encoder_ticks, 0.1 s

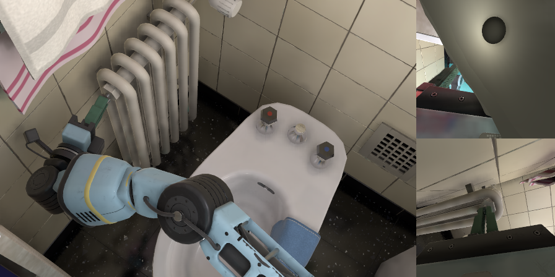R joints 137 15 -133 50 -136 96 -143, 772 -425 636, 24 -96 -14, -6 -16 99, 6. L joints 136 -1 -65 89 90 -115 91, 496 -59 758, 0 0 -100, 0 -100 0, 110. Torso joints 95. Camera 344 -130 1621, 19 -34 -92, -82 -57 3
3604,2223,539,2615,500,3135,421,6,3595,2037,1311,3064,3076,737,3079,110,95

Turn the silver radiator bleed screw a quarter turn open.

3608,2222,532,2617,507,3133,373,0,3595,2037,1311,3065,3076,737,3079,110,95
